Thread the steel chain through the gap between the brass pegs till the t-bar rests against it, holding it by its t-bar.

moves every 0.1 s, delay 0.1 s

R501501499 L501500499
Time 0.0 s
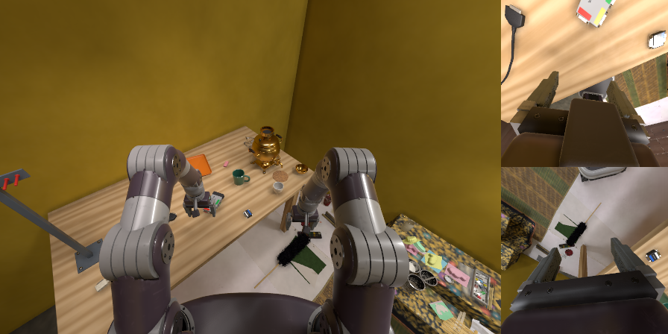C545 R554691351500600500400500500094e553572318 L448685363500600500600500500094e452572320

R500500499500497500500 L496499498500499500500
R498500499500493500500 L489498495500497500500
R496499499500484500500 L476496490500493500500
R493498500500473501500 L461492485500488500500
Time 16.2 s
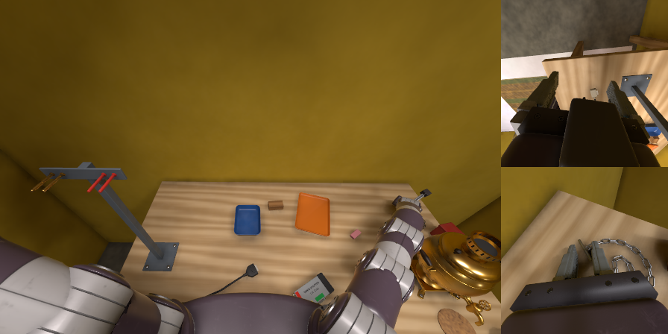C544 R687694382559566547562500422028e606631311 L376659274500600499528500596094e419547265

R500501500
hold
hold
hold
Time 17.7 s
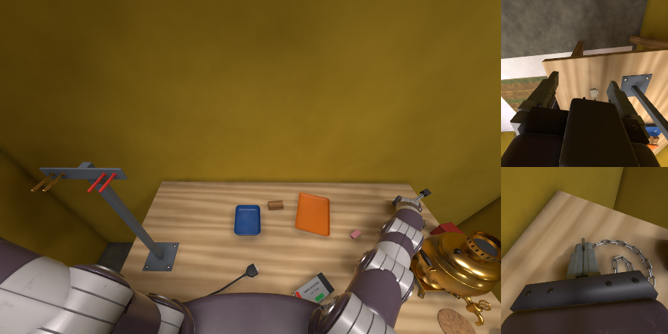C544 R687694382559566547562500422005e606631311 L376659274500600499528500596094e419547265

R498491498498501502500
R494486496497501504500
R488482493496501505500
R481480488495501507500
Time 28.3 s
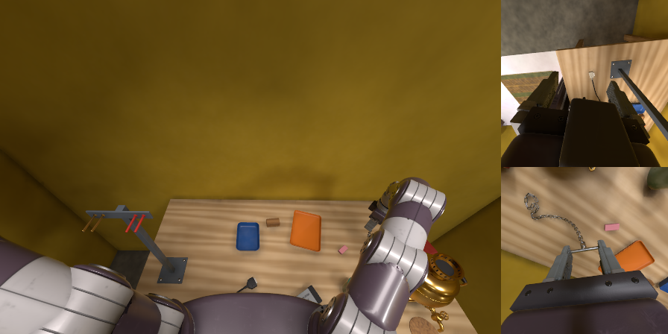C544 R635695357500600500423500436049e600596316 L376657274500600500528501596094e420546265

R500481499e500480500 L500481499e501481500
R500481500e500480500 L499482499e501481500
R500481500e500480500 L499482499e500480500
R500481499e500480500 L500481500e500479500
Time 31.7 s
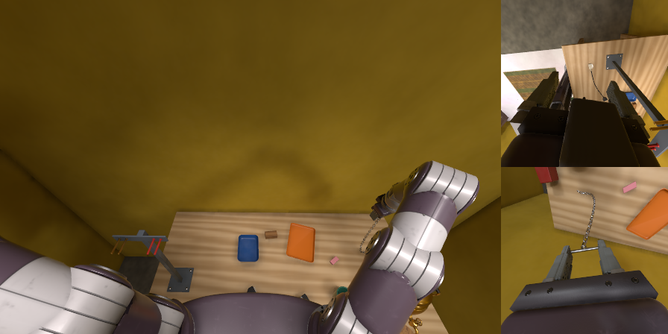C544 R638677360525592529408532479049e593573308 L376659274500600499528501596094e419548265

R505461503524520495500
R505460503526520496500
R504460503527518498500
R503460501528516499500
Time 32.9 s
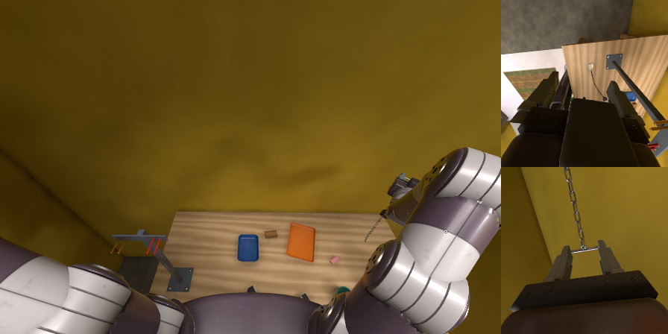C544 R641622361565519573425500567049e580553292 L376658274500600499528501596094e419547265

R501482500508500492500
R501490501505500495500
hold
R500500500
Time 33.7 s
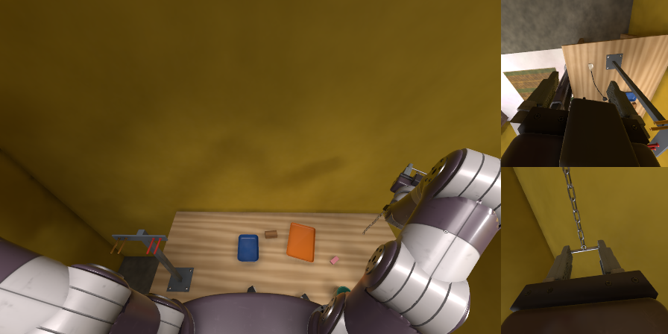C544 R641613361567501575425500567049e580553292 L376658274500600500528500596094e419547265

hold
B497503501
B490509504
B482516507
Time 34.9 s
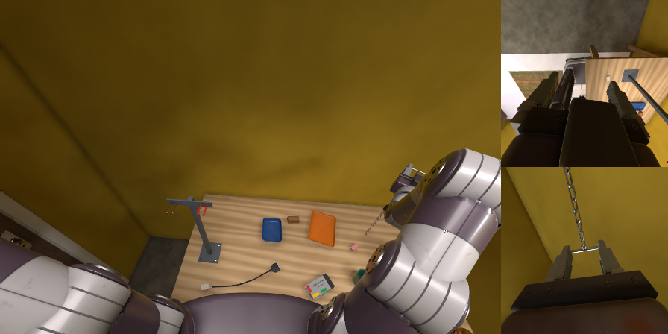C544 R641613361567500575425500567049e580554292 L376658274500600499528501596094e419547265

B450542519
B453540518
B456537517
B461533515
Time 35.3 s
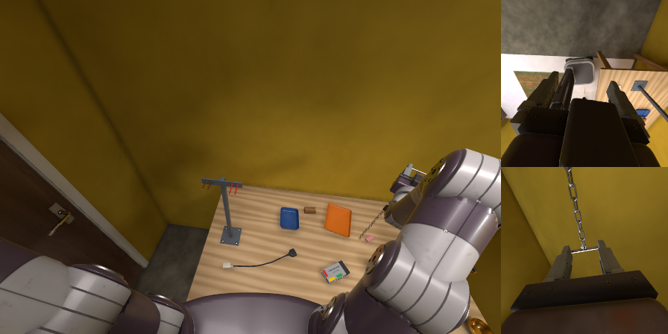C544 R641613361567500575425500567049e581554293 L377658274500600500528500596094e419547266

B467529513
B474523511
B481517508
B488510505
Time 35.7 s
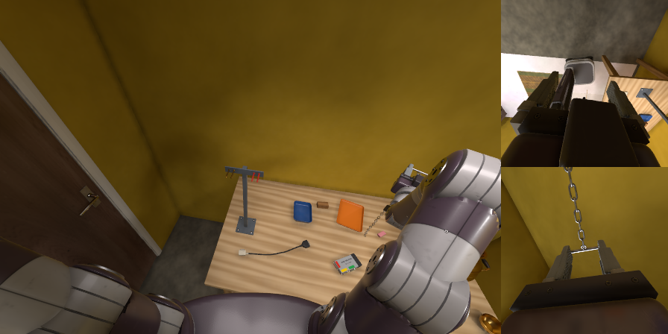C544 R642612360567500575425500567049e584553291 L378658273500600499528500596094e423546264

hold
hold
hold
hold
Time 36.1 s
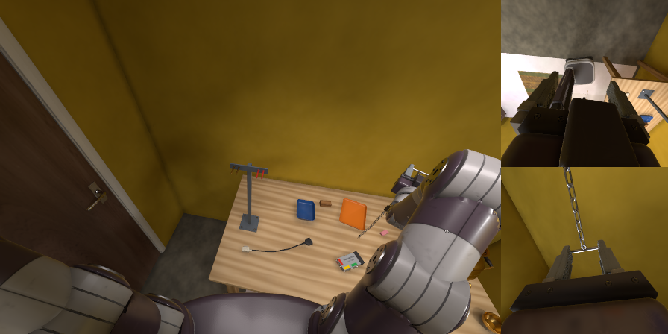C544 R642613360567500575425500567049e583554292 L378658274500600500528500596094e422546265

hold
hold
hold
hold
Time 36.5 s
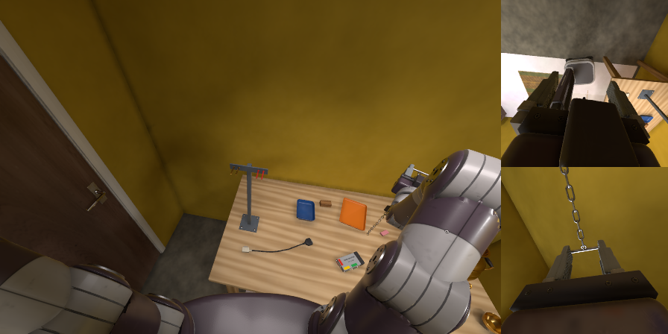C544 R642613360567500575425500567049e583554291 L378658273500600499528500596094e422546264

hold
hold
hold
hold
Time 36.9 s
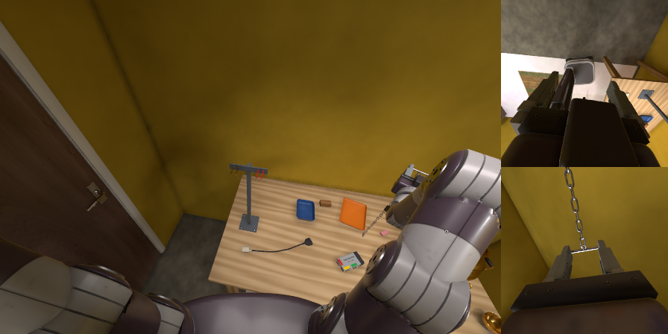C544 R642613360567500575425500567049e582554291 L378658273500600499528501596094e422546264

hold
hold
hold
hold
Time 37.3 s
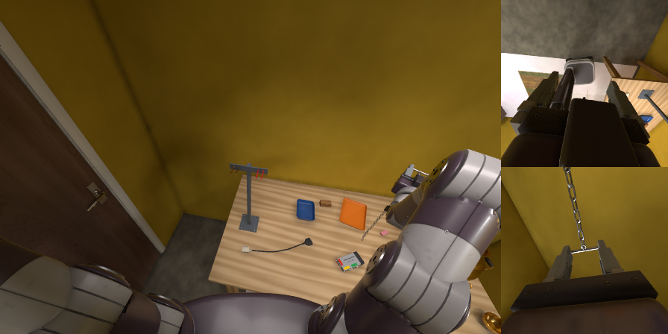C544 R642613360567500575425500567049e582554291 L378658273500600499528501596094e422546264

hold
hold
hold
hold
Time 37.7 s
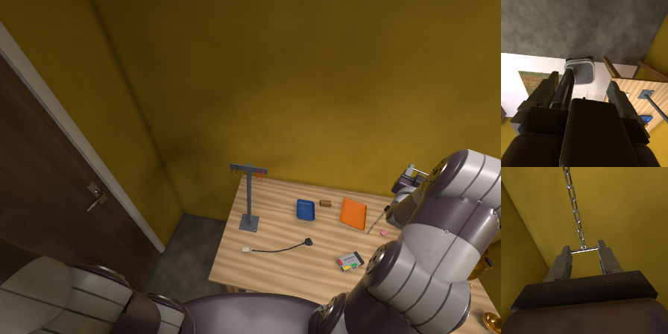C544 R642613360567500575425500567049e582554291 L378658273500600499528501596094e422546264

hold
hold
hold
hold
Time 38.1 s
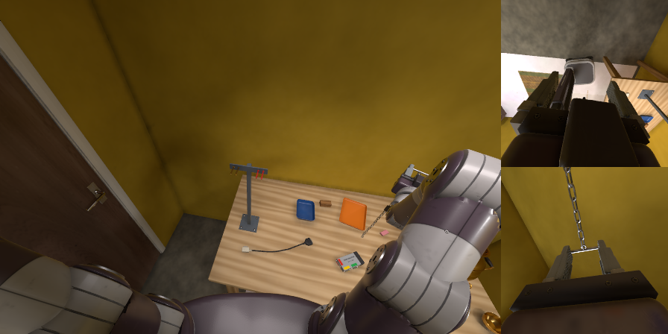C544 R642613360567500575425500567049e582554291 L378658273500600499528501596094e422546264

hold
hold
hold
hold
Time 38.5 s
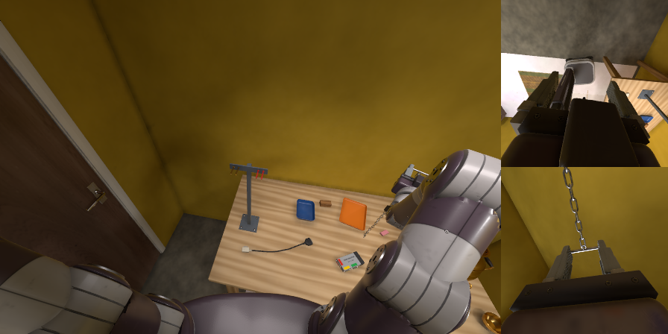C544 R642613360567500575425500567049e582554291 L378658273500600499528501596094e422546264

hold
hold
hold
hold
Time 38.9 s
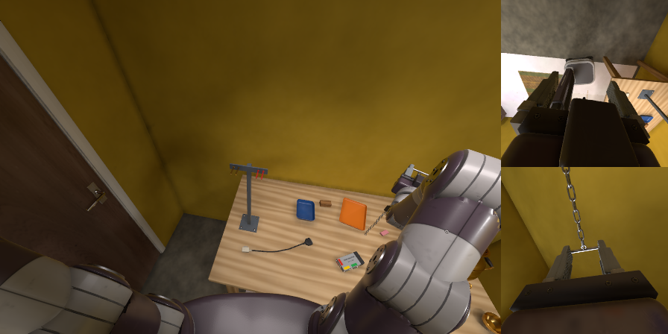C544 R642613360567500575425500567049e582554291 L378658273500600499528501596094e422546264

hold
hold
hold
hold
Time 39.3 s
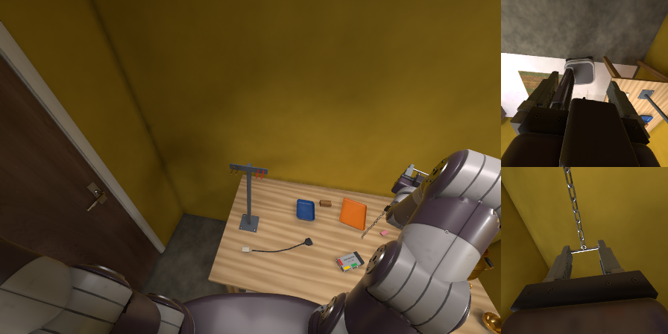C544 R642613360567500575425500567049e582554291 L378658273500600499528501596094e422546264

hold
hold
hold
hold
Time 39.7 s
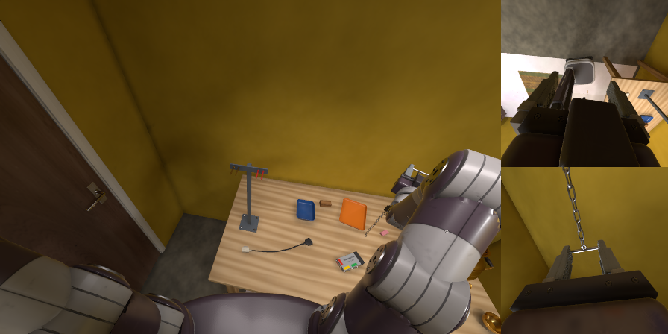C544 R642613360567500575425500567049e582554291 L378658273500600499528501596094e422546264

hold
hold
hold
hold
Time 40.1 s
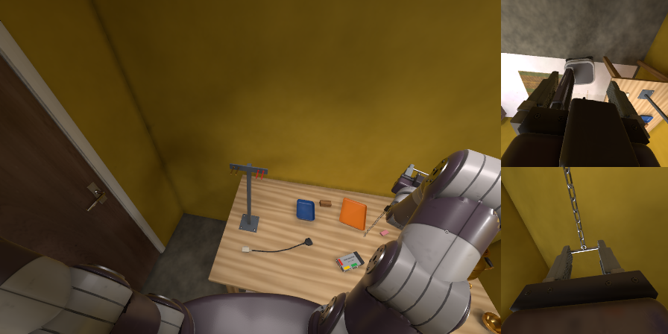C544 R642613360567500575425500567049e582554291 L378658273500600499528501596094e422546264

hold
hold
R500500499
R498497499501499500500
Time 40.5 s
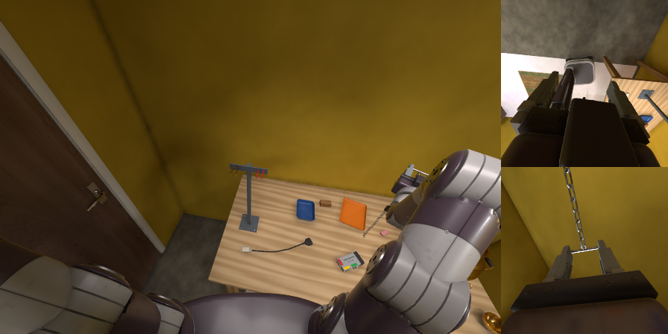C544 R642613360567500575425500567049e582554291 L378658273500600499528501596094e422546264

R494491500501499499500
R489484501502498498500
R484475502503497497500
R480470503504496497500
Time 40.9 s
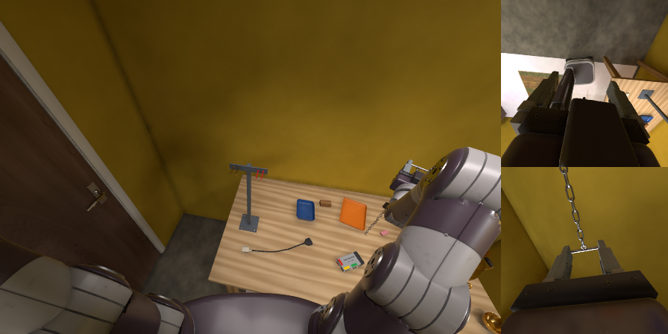C544 R637607361565497576424500565049e579551289 L378658273500600499528501596094e422546264

R476467505504495497500
R471465506505494497500
R466464507505492497500
R462464508505491497500
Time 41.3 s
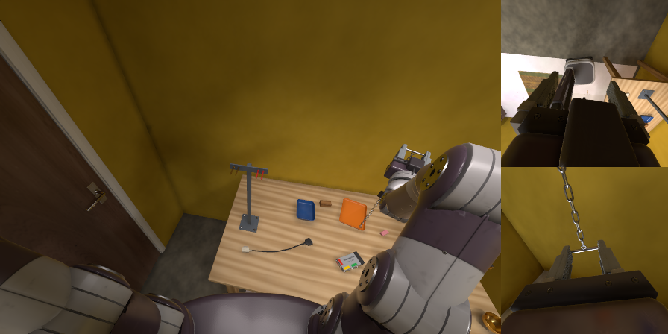C544 R625592363559489580419500559049e570545283 L378658273500600499528501596094e422546264

R457465509505489497500
R452464510505488497500
R449464511505487497500
R449464511505487497500
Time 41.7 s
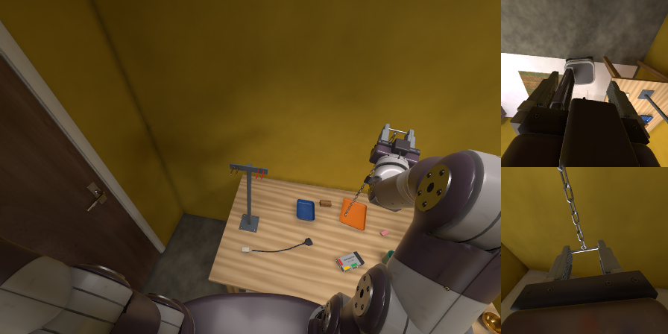C544 R605576368545481587411499546049e560539274 L378658273500600499528501596094e422546264

R449465511505486498500
R448464511505486498500
R448464511506486498500
R448464510506486498500
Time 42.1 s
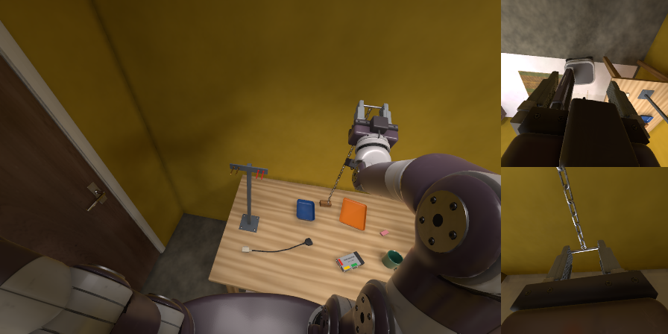C544 R581560373527473592404500528049e553537265 L378658273500600499528501596094e422546264

R448465510505486499500
R448463510506486499500
R448464510506486499500
R448464511506486499500
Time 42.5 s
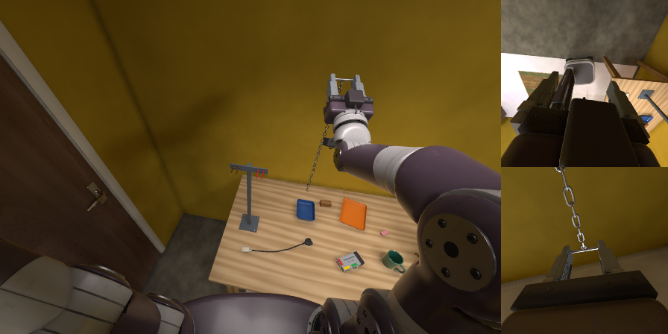C544 R558544378508465593400499508049e551536261 L378658273500600499528501596094e422546264

R448464511506486499500
R448465510506486500500
R449468509505487500500
R449473509504488500500
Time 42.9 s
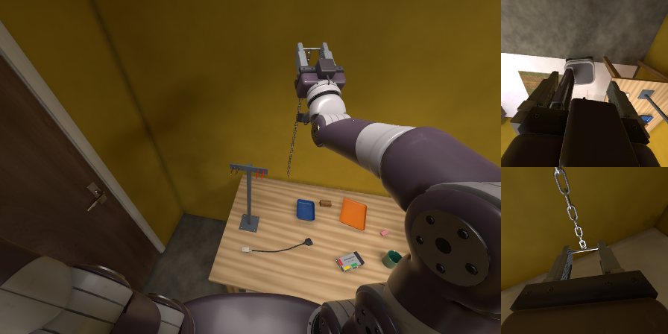C544 R534528383490457590401499489049e550536263 L378658273500600499528501596094e422546264

R449480510504488500500
R450488510503488500500
R453495509501490500500
R456499508501491500500
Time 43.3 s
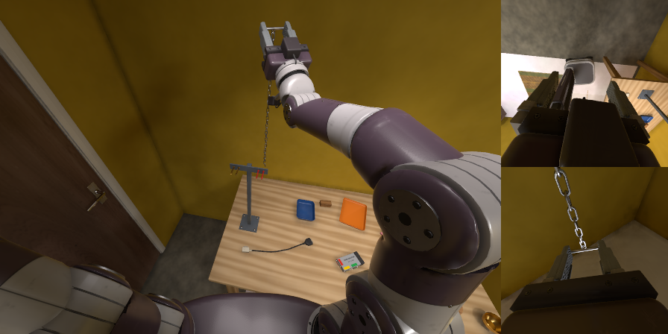C544 R512520388476453585404500473049e547537271 L378658273500600499528501596094e422546264

R462500507501492500500
R467501506500493500500
R472502505500494500500
R476502504500495499500
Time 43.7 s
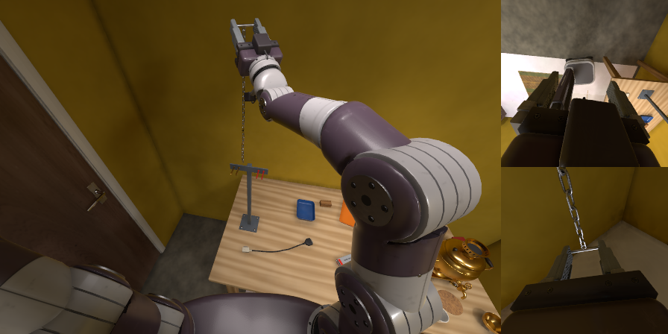C544 R495519391467453582407499463049e542539279 L378658273500600499528501596094e422546264

R481501503500496499500
R485501502500497500500
R490502501
R495501500501499500500
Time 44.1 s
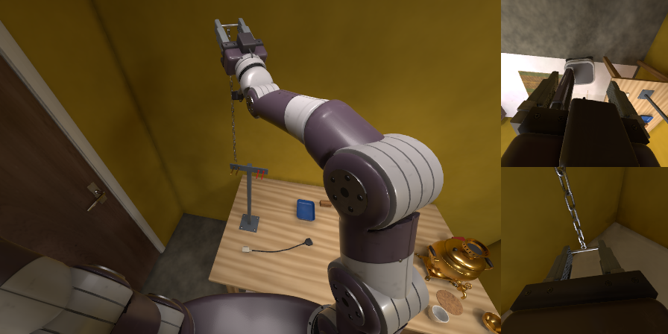C544 R486520393463453580409500458049e539541283 L378658273500600499528501596094e422546264

hold
hold
hold
hold
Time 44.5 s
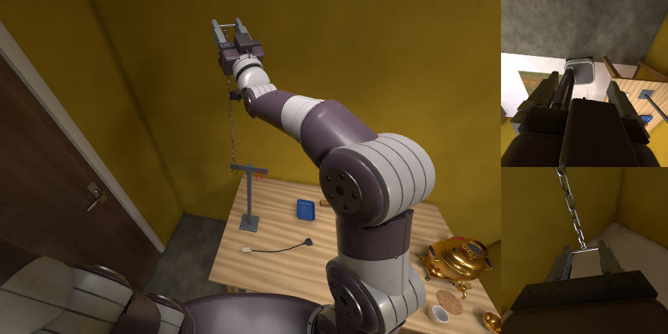C544 R485520394462453580410500457049e538542284 L378658273500600499528501596094e422546264

R502500498
R503500497
R504500496
hold
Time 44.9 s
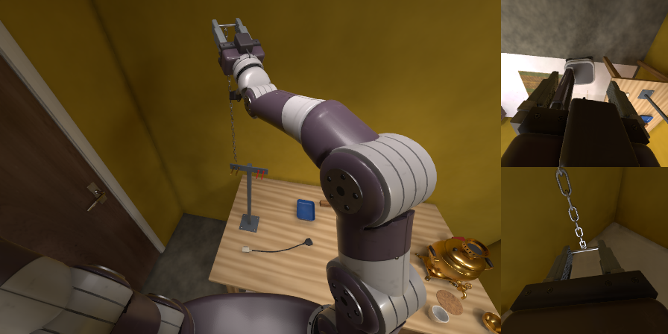C544 R485520393462453580410500457049e538542284 L378658273500600499528501596094e422546264

hold
hold
hold
hold
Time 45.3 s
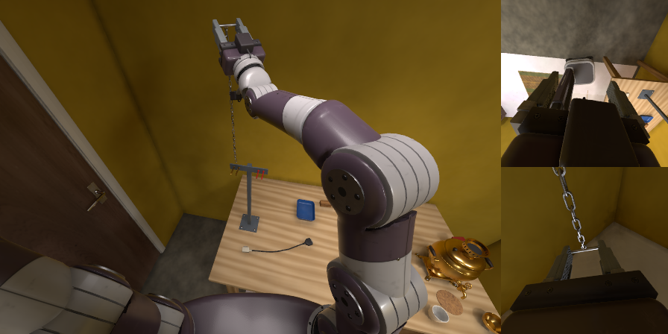C544 R485520393462453580410500457049e538541284 L378658273500600499528501596094e422546264

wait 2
R501500499
hold
R501501498
R501501498
hold
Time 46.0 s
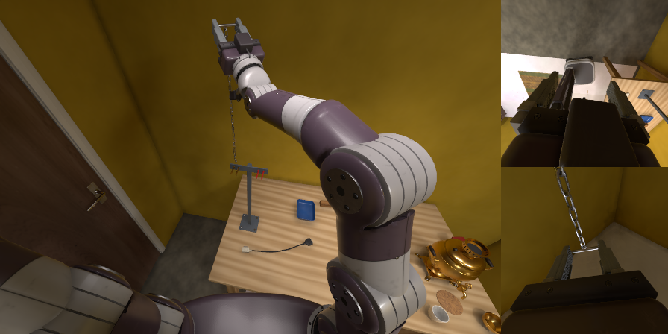C544 R485520393462453580410500457049e538542284 L378658273500600499528501596094e422546264

R501501498
R501503498
R501507499
R501513499
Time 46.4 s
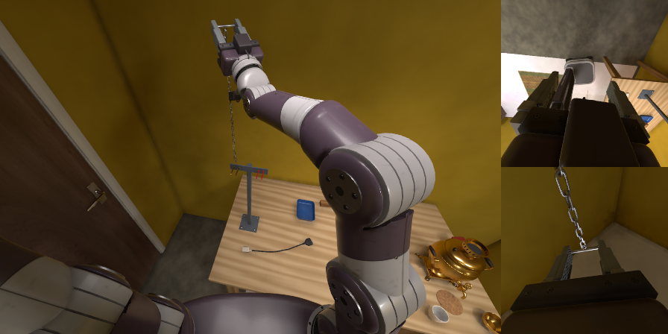C544 R484520393462453580410500457049e538542284 L378658273500600499528501596094e422546264

R501519499
R502526498
R502533498
R502539498
